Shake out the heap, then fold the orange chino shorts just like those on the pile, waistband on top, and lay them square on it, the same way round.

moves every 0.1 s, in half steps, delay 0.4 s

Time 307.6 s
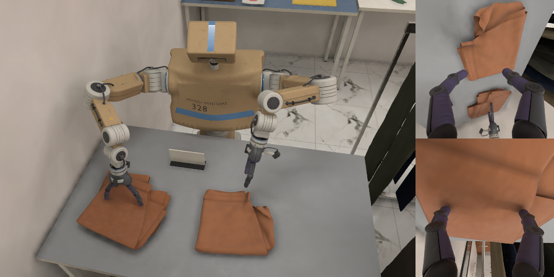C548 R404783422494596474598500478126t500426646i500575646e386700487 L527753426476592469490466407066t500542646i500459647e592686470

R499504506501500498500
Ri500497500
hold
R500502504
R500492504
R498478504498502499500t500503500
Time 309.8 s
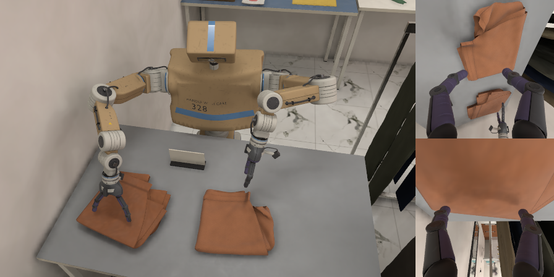C548 R397776402486590459595501469126t500426646i500574647e393701482 L526753426476592469490466407066t500542646i500459647e592686470

R484510458492506503500
R484522465495504502500
R491530478
R497534492
R499532502
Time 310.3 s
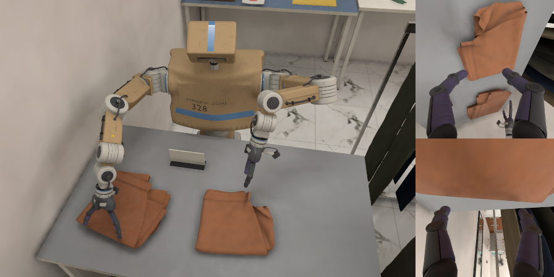C548 R391776387481586454593500462126t500426646i500574647e405708474 L526753426476592469490466407066t500542646i500459647e592686470

R499526506
R501512507
hold
hold
hold
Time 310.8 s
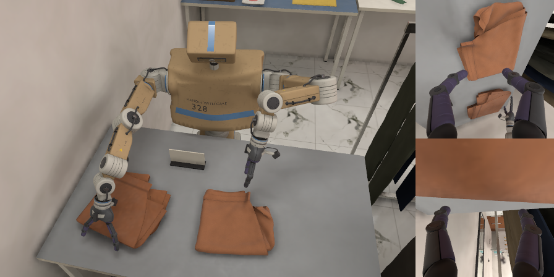C548 R389785380480585452592500461126t500426646i500574647e415720469 L526753426476592469490466407066t500542646i500459647e592686470

hold
R502500517
R507500522e474490507
R509496522
R507496522
R508496520500498500500
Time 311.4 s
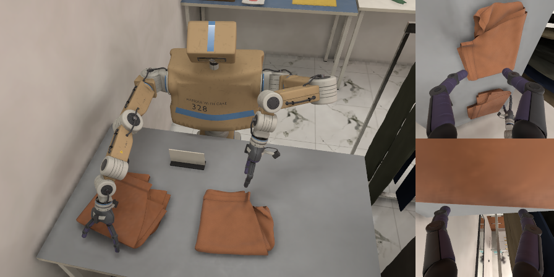C548 R389786380479585452592500460126t500426646i500574647e415721469 L526753426476592469490466407066t500542646i500459647e593686470

R509496518500494500500
R510498516500494500500
R509498514500492500500
R511498514500492500500
R510496516500490500500
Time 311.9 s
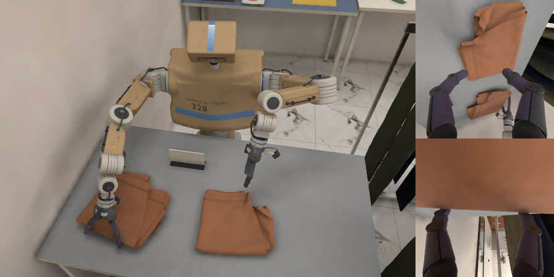C548 R390786384479585452592500461126t500426646i500574647e406717472 L526753426476592469490466407066t500542646i500459647e593686470

R511496517500490500500i500500499
R511498517500490500500
R511498514500492500500
R508496511500494500500
R505496507500496500500
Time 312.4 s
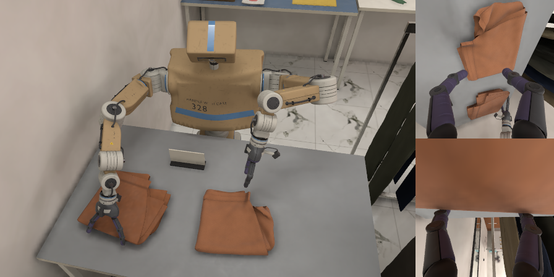C548 R393786386482585450594500467126t500426646i500574647e399715475 L526753426476592469490466407066t500542646i500459647e593686470

hold
hold
hold
Ri500500501
hold
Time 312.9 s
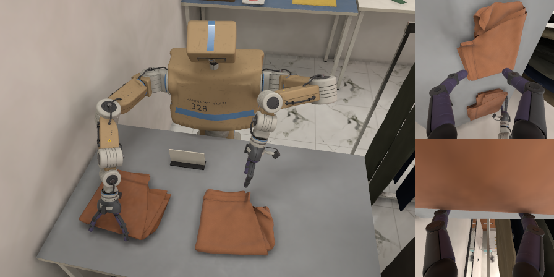C548 R395787389485585449596500472126t500426646i500574646e396714477 L526753426476592469490466407066t500542646i500459647e593686470

R502496505
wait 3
R505496507500496500500
R508496511500494500500
R509496514500492500500
R508498515500492500500
R510498516500492500500
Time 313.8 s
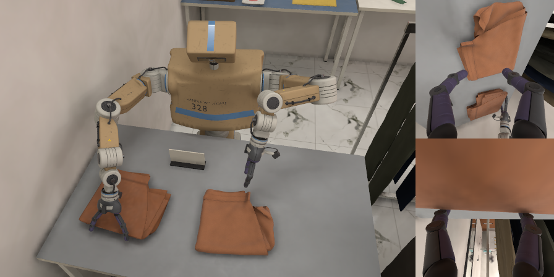C548 R395786389486585449596500473126t500426646i500574647e395713477 L526753426476592469490466407066t500542646i500459647e593686470

R511498514500492500500
R509498514500494500500i500500499
R507498513502494501500
R505496512502494501500
R504496509
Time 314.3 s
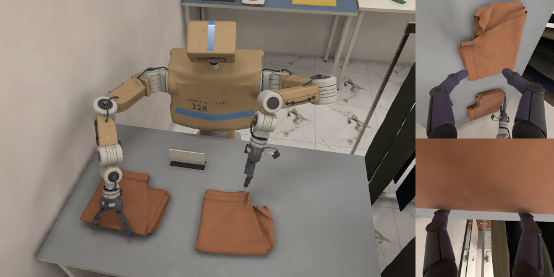C548 R397786392489585448598500479126t500426646i500574647e392713479 L526753426476592469490466407066t500542646i500459647e593686470

hold
hold
hold
R501484494t500512500i500487501
R499470488
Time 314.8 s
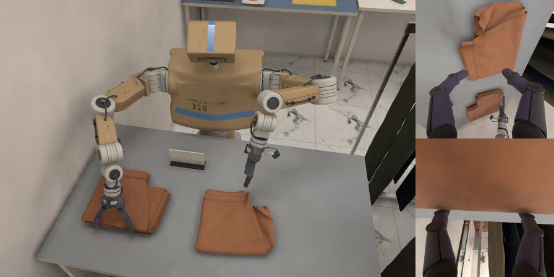C548 R398786393491585449598500483126t500426646i500574646e390712480 L526753426476592469490466407066t500542646i500459647e593686470

R500448496t500511499i500488500
R503432511t500507499i500490499
R506420523503498499500t500506500i500490500
R508420531505494498500t500506500i500489500
R512424538507490499500t500506500i500488500
R515426544509488500500t500507500i500488500
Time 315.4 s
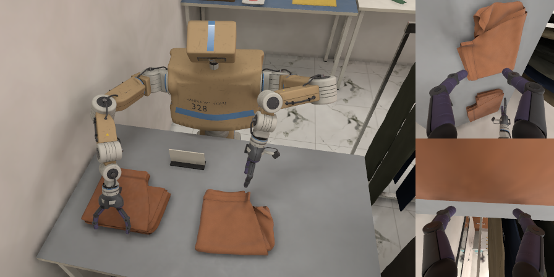C548 R398782392491585449599500483107t500437646i500561647e392710480 L526753426476592469490466407066t500542646i500459647e592686470

R519430550511488501500t500507500i500490500
R522434554511488501500t500508500i500495500e504454522
R524436562510488498500t500508500i500496500e503448529
R528438568510488498500t500508500e503442538
R529444574512488499500t500499500i500494499e502448539
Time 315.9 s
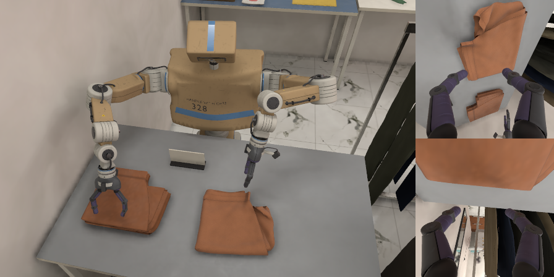C548 R400762399494587452599500489082t500447646i500546647e389699485 L526753426476592469490466407066t500542646i500459647e593686470

R533448580512488499500t500509499i500481497e503448542
R533454580512488499500t500504500i500495500e500456543
R534460578509490500500t500515498i500486497e502458544
R529472567509492500500t500499500i500511501e502470535
R524480553507492499500i500510501e501480523
